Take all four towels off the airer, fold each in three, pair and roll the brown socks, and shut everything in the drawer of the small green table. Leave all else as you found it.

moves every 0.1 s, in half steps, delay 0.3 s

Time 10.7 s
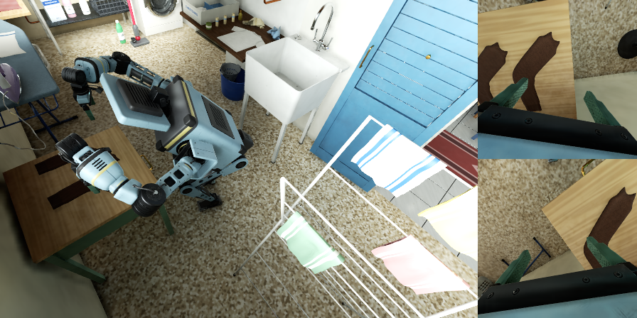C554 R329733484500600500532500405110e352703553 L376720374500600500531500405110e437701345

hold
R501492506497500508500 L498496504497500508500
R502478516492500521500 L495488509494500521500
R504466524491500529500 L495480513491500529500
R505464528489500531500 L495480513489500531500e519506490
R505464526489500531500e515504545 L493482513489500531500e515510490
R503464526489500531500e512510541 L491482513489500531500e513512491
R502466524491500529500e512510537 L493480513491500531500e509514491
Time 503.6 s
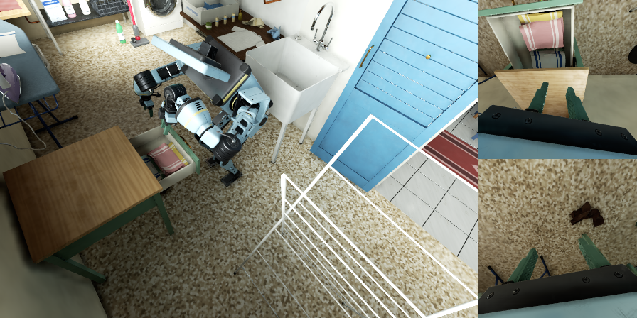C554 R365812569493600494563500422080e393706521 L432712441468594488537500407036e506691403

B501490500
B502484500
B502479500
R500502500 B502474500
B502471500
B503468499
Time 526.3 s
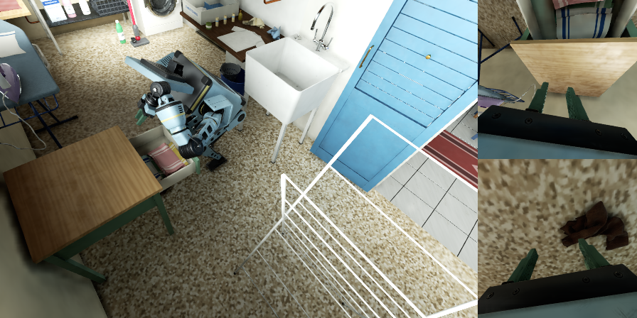C554 R372907549487599489563500422080e424830614 L395720459440577476537500407036e463733432

R500510500e496510502 L500510500
R500510500e496508502 L500510500
R500510500e494510503 L500510500
R500510500e494510503 L500510500
R500508500e494510503 L500508500
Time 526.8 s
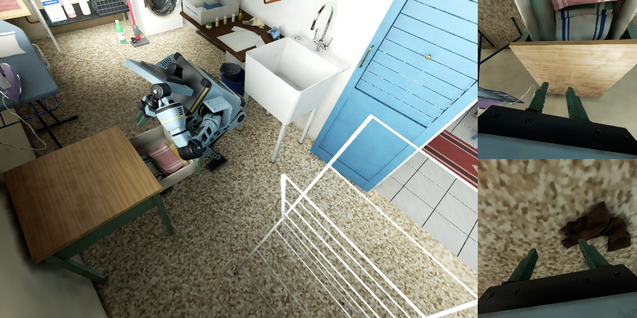C554 R372910549487599489563500422080e423833615 L395722460440577476537500407036e462736432

R500508500e494508503 L500508500
R500510500e496508502 L498510500
R500510500e496508502 L500510500
R500508500e494508503 L500508500
R500508500e494508503 L500506500
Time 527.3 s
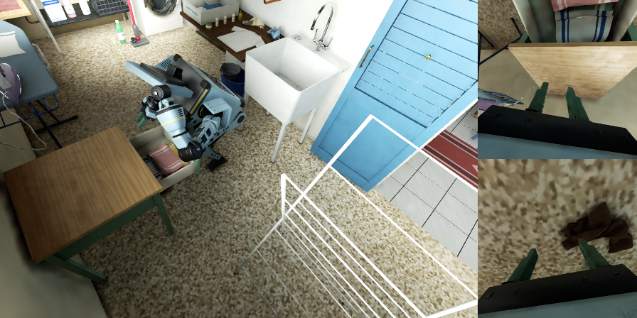C554 R372912549487599489563500422080e422836616 L395725460440577476537500407036e462739431

R500508500e496508502 L498508500
R500508500e496508502 L498508500
R500506500e494508503 L500508500
R500508500e494506503 L500508498
R500508500e494506503 L500508498
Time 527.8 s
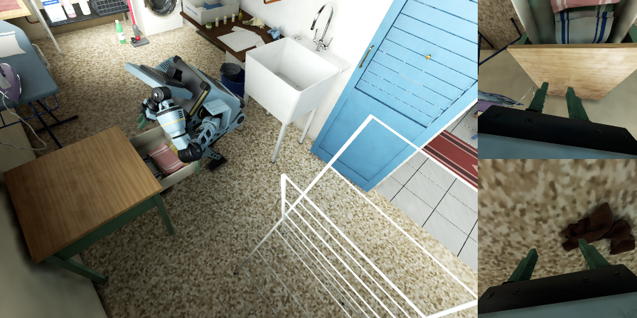C554 R372915549487599489563500422080e421838616 L395727460440577476537500407036e461741431

R500508500e494506503 L498508498
R500506500e494506503 L498508498
R500506500e496506500 L498506498
R500506500e498506500 L500506500
R500506500e498506500 L500506500
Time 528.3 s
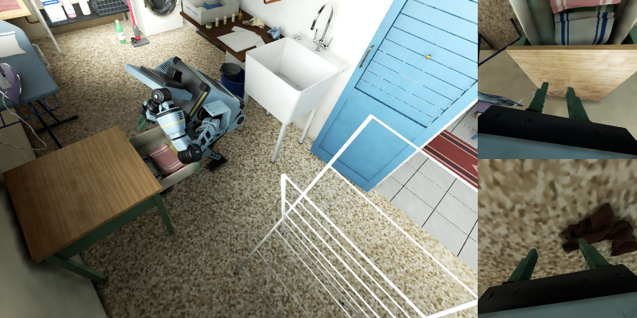C554 R372917549487599489563500422080e419840617 L394729459440577476537500407036e461743431

R500506500e498506500 L498506500
R500506500e500504498 L498506498502500498500
R500506500e500504498
R500506500e500504498 L500504500500500500500
R500506500e500504500 L500506500
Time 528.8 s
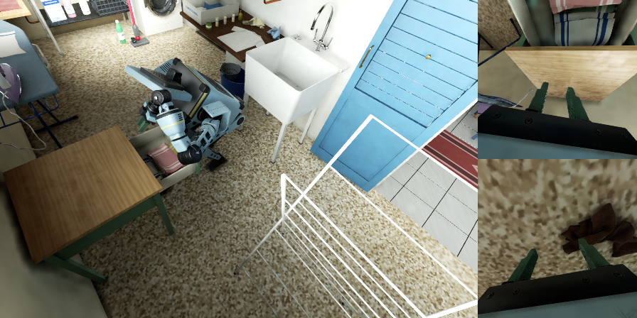C554 R372918549487599489563500422080e419841617 L394731459440577476537500407036e461744430

R500504500e500504500
R500504500e500504500 L498504498
R500504500e498504500 L498504500
R500506500e498504500 L498504500
L500504500
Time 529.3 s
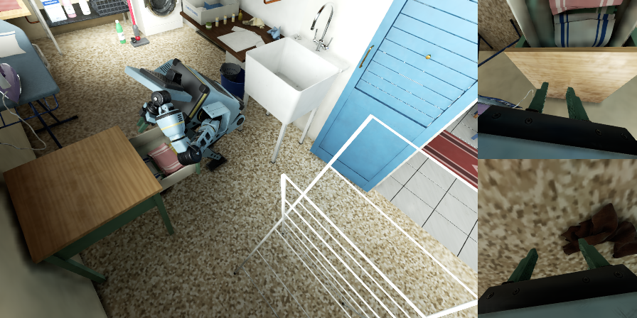C554 R372920549487598489563500422080e419842617 L394732459441577476537500407036e460746430

R500504500
L500502498
R500504500
Re500504500 L500504500e502500500
R500502500 L500504500
